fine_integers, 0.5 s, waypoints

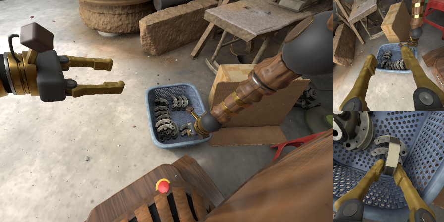R 349 -327 64, 33 -9 -94, -26 -97 0, 18. L 420 -74 456, 2 -91 -42, -99 6 -16, 55. Camera 145 -40 660, 50 -33 -80, -54 -84 1
34939,-32694,6439,30276,-3963,5252,1819,41962,-7382,45554,14214,-16696,10798,5502

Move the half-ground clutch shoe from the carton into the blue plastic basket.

34988,-32573,5171,30253,-3866,5362,23,41960,-7385,45561,14236,-16696,10819,5502
